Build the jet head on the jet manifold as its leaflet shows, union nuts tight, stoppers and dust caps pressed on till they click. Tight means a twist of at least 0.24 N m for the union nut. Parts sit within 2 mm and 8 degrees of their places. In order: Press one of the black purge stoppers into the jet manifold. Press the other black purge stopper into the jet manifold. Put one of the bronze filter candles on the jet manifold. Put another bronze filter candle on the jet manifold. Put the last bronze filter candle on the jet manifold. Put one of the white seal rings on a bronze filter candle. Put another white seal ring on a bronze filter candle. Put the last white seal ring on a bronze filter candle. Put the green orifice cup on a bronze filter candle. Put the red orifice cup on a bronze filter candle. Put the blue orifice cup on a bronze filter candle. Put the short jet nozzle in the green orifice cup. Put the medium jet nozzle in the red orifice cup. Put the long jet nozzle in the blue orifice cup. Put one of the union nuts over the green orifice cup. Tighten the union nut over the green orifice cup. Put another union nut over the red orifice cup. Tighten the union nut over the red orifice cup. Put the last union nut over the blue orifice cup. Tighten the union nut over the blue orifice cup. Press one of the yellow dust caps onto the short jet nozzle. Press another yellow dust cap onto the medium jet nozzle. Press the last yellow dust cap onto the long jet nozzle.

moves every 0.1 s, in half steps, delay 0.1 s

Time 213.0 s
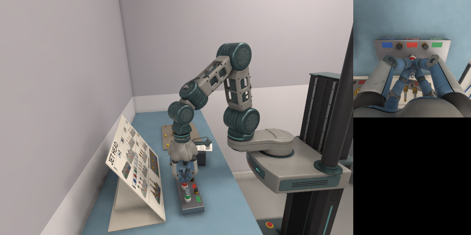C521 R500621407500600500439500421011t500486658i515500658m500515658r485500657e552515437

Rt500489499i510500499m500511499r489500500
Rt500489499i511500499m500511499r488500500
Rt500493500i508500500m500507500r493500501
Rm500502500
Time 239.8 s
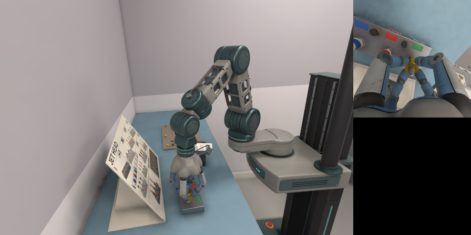C521 R503624390499600500471500404024t500478656i521500657m500521657r478500657e548517427

R498504501500538500500t499512494i477498487m495481489r523498488
R498504501499538498500t499512494i477498487m495480489r523498488
R500504500499538498500t499512495i477498487m495480490r523498488
R500504500500528500500t499512495i477498487m495480490r523498488
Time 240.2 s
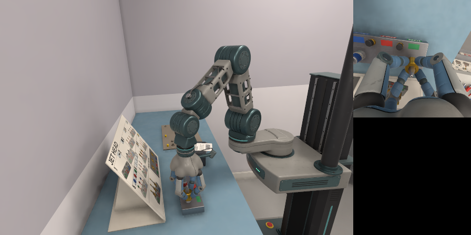C521 R503624390500600499447499415024t500478656i521500657m500521656r478500657e548517427

R500504500500514500500t499512495i477498488m495480490r523498488
Rt499512495i477498488m495480490r523498488
Rt499512495i477498488m495481490r523498488
Rt499512495i477498488m495480490r523498488
Rt499509496i482498491m497485493r517498492
Rt500503499i494499498m499495498r506499498
Rt500499500i501500500m500501500r499500500
Rt500497500i503500500m500503500r497500500
Rt500495500i505500500m500505500r495500500
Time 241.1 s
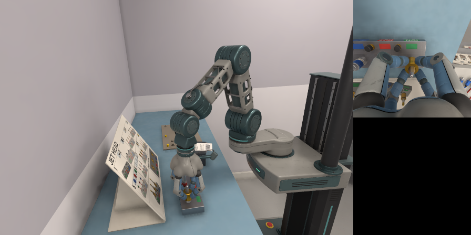C521 R503624390500600499439499420026t500477657i522500658m500522657r477500658e548516427

Rt500493500i509500499m500507500r492500499
Rr494500500
Rt500497501i504500500
Rr499500500
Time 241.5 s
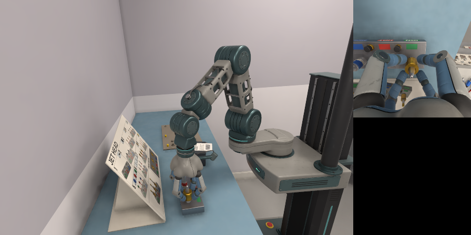C521 R503625390500600499439499421039t500470657i529500657m500528657r470500657e548517426

Rm500501501
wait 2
R502502477
R507502462
R523502490
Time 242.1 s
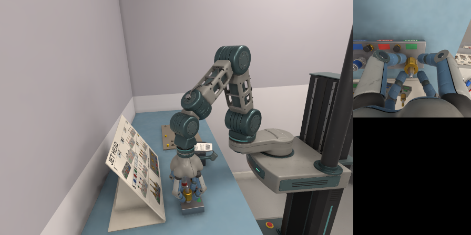C521 R503625388500600499439499421042t500469658i530500657m500530658r469500657e548517425

R534500537
R507500560r505500499
R468500549r508500498
R444502508r503500499
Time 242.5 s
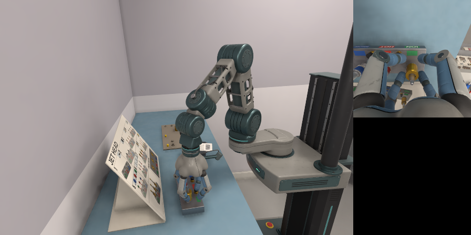C521 R506625391499600499440499420046t500469658i530500658m500534659r467500658e550516428

R453502469502502499500m500493498r501500500
R490500445m500498499
R532502454i492500498
R555498490t500504499i497500499
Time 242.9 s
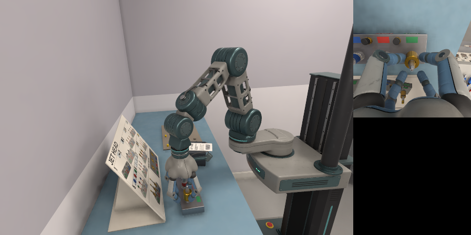C521 R499626388501600500439501421045t500466659i533500658m500530658r470500657e545518424

R547498531t500507498i499500500
R508502556t500502499
R468500549r508500498
R444500508t500499500r503500499
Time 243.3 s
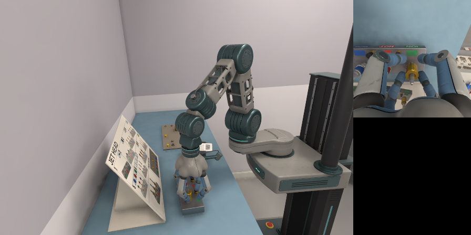C521 R506625391499600499440499420044t500470657i530500658m500534658r467500658e550516428

R453500469m500493498r501500499
R490500445m500498500
R533502453i492500497m500499500r499500500
R555498490i497500499
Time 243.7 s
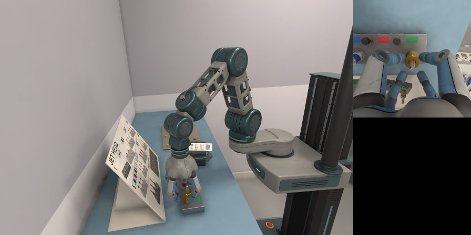C521 R499625389501600500439501421045t500466658i533500658m500530657r470500657e545518424

R547498531t500507499i499500500
R508502556t500502500i501500500
R468500549r508500498
R444502508r503500499
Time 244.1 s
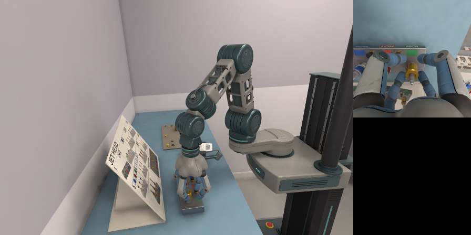C521 R506625391499600499440499420044t500470657i530500658m500534659r467500658e550516428

R453502469m500494498r501500500
R492498444i496500499m500498499
R533500453i492500498
R555498490i497500500
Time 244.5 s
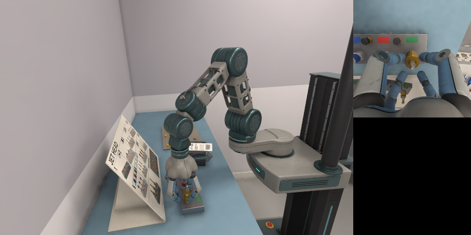C521 R499625389501600500439501421045t500466659i533500658m500530657r470500657e545518424

R547500531t500506498i499500500
R508502556
R468500549t500501500r507500498
R444500508t500499500
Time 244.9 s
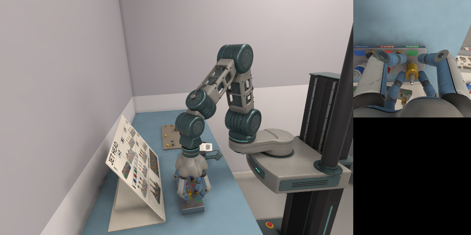C521 R506625391499600499440499420045t500470657i530500657m500534658r467500658e550516428

R453502469t500499500m500493498r501500499
R492500444m500498500
R533502453i492500498
R555498490i497500499
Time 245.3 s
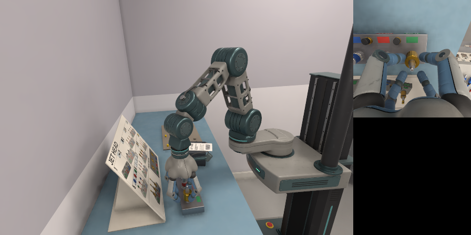C521 R499626389501600500439501421045t500466658i533500658m500530657r470500657e545518424

R547498531t500506499i499500500r500500501
R508500556
R467500547t500501500r507500499
R444502508
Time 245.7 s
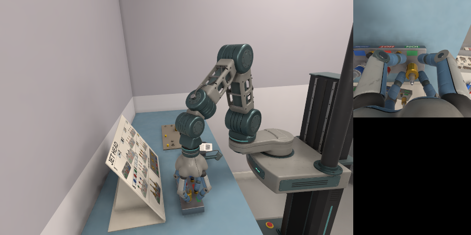C521 R506625392499600499440499420045t500470657i530500657m500534659r467500658e550516428

R454502468m500493498r501500500
R492498444m500498499
R533500453i492500497
R555498490i497500499
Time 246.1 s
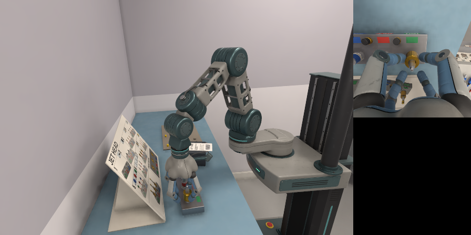C521 R499625389501600500439501421045t500466658i533500658m500530658r470500658e545518424

R546500529i499500500
R508502556
R468500549r507500497
R444500508r502500499
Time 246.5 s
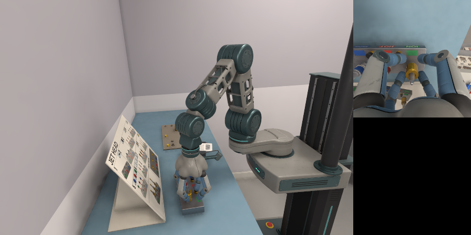C521 R506625391499600499440499420045t500470657i530500658m500534658r468500659e550516428

R453500469m500493498
R492500444m500498499
R533502453i492500497m500499500
R555498490i497500499
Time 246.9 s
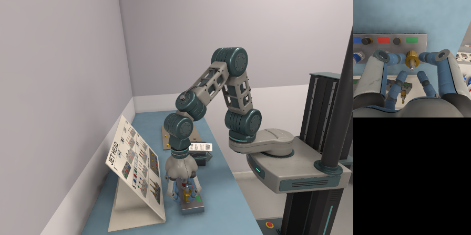C521 R499625389501600500439501421045t500467658i533500658m500530657r470500657e545518424

R546498529
R508502556i501500500
R468500549r507500498
R444502508r503500499
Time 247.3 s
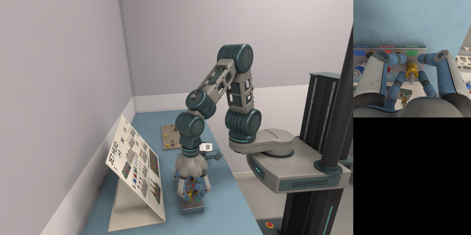C521 R506625391499600499440499420045t500470657i530500657m500534659r467500658e550516428

R453502467m500493498r501500500
R492498444i495500499m500498499
R533500453i492500498
R555498490i497500500
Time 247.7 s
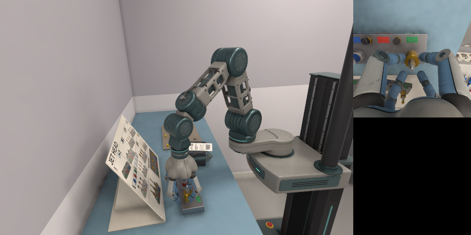C521 R499625389501600500439501421045t500466658i533500658m500530657r470500658e545518424

R546500529t500506498
R510502555
R468500549t500500501r507500498
R444500508t500499501r503500499
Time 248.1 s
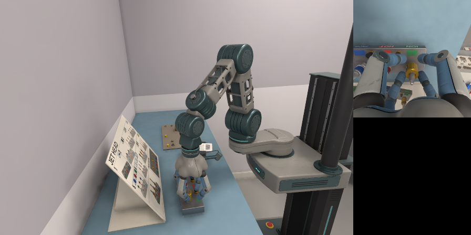C521 R506625391499600499440499420045t500470657i530500658m500534658r467500658e550516428

R453500469m500493498r501500499
R492498444m500498500
R533502453i492500497
R555500490i497500498
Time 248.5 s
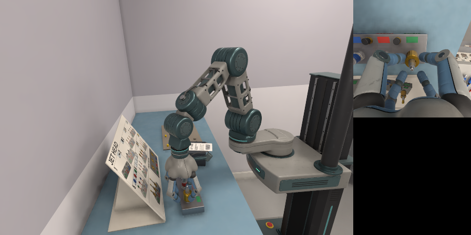C521 R499625389501600500439501421045t500466659i533500659m500530657r470500657e545518424

R547500531t500506498i499500500
R508500556i501500500
R467498547t500501500r507500499
R444502508r502500500
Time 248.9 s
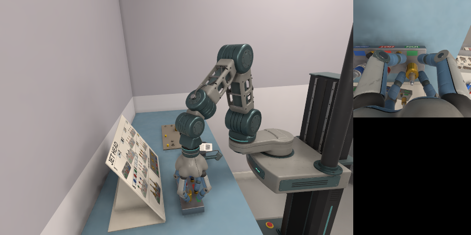C521 R506625392499600499440499420045t500470657i530500657m500534659r468500658e550516428

R454502468m500493498
R492498444i495500499m500498499
R533500453i492500499
R555500490i497500500
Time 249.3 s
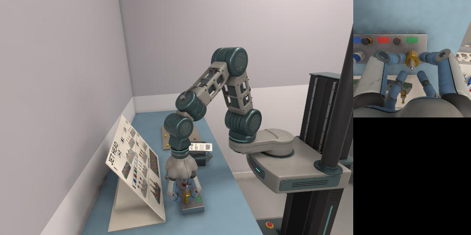C521 R499625389501600500439501421045t500466659i533500658m500530658r470500658e545518424

R546500529t500506498
R507502554t500502499
R468498549t500500499r507500498
R445500510t500499500r503500499
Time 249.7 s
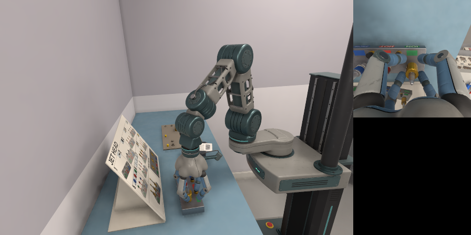C521 R506625391499600499440499420044t500470658i530500658m500534658r467500658e550516428

R450502472m500494498
R465500462
Ri491500497m500499500
hold
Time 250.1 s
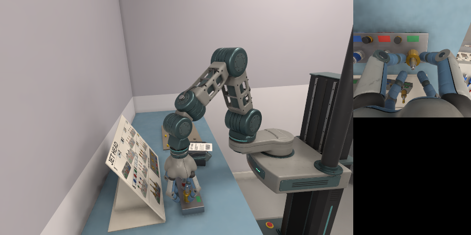C521 R497625389500600500439500421043t500468658i534500659m500531657r470500657e544518425

Rt500503499i494500497
hold
R512498490i494500498
R538498470t500503499i493500498
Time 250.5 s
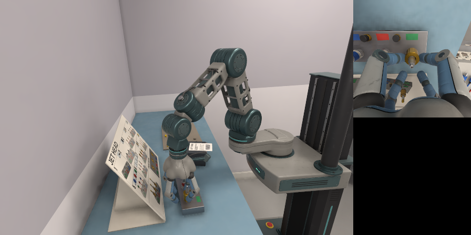C521 R497625389500600500439500421043t500468658i533500658m500530657r470500657e544518424

R559500476t500504499
R559500507t500507498i499500500
R528500545t500505499i503500501e520490541
R487500559t500500501
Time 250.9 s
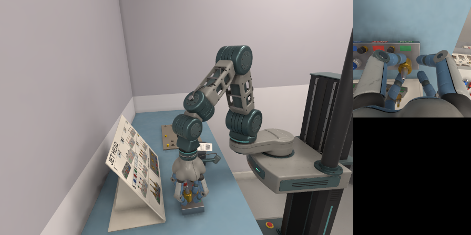C521 R505625387499600500439499421041t500470657i527500656m500530657r463500659e550516425

R454500529t500498501i503500501
R444502487
R471500454m500496499
R513500444m500499500
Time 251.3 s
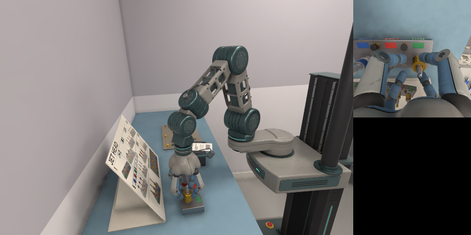C521 R500625392500600500440500420043t500470658i537500659m500532658r470500657e546517428

R548500472
R557500511t500506498
R528500548t500505498
R487500559t500501499
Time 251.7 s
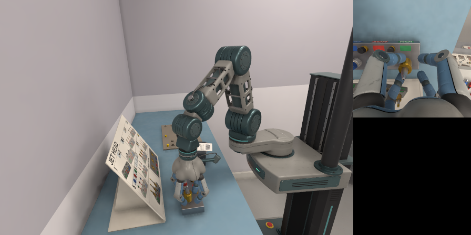C521 R505625387499600500439499421043t500469658i531500657m500531658r463500659e549516426

R452500528
R443502486m500493498r501500500
R472500452
R514500443i492500498m500499499
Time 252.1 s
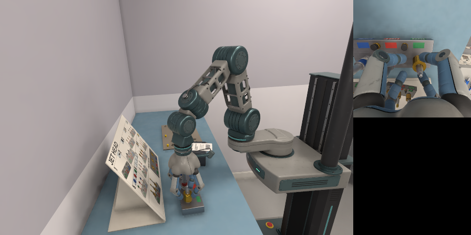C521 R500625393501600500440500420043t500470657i538500659m500532658r470500657e546517428

R548500472
R557500509t500506499i499500500
R528500545
R487502559t500501500r507500498
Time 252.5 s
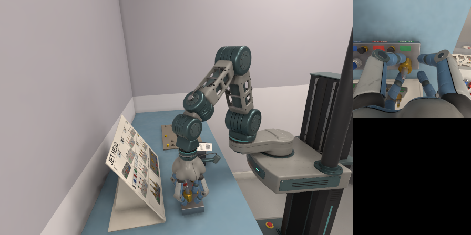C521 R505625387499600500439499421042t500469657i530500657m500531657r463500659e549516426

R452500528r505500498
R444502487m500493499r502500499
R472500452
R514500443i492500498m500499500
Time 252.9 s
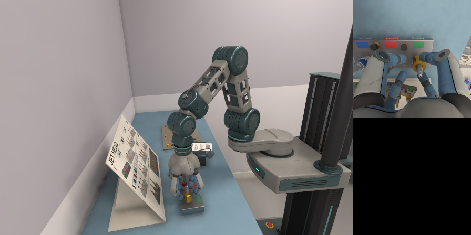C521 R500625392500600500440500420043t500470657i538500659m500532658r470500657e546517428

R548500472
R556498510i498500499
R526500546t500504499
R489500557t500501500
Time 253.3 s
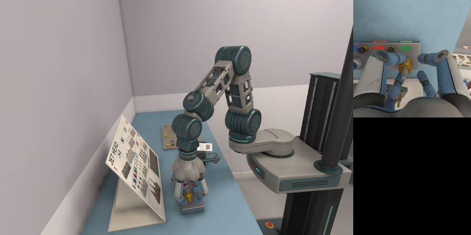C521 R505625387499600500439499421042t500469657i530500658m500531658r463500659e549516426

R455498528
R444502487t500499500i501500500m500493498r501500500
R471500454
R511500443i492500498m500498499
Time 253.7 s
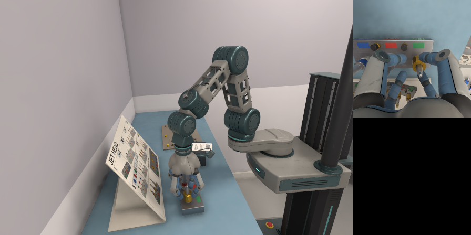C521 R500625393501600500440500420043t500470657i537500659m500532658r470500657e546517428

R535500470
R524498506t500506499i498500500
R503500529500492500500t500506498m500501500
R497500524500478500500t500503500
